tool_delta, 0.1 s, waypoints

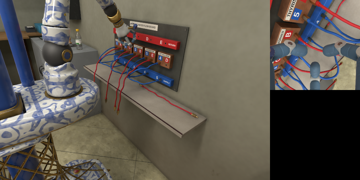R -17 217 1051, 46 81 35, -64 58 -50, 29, tips 0 -22 133, 20 11 133, -19 11 132. Base. Camera 1314, 2 46 89, 100 -4 0

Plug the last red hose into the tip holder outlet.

R507499501500500501501t500499500i501500500m500500500 B500501500
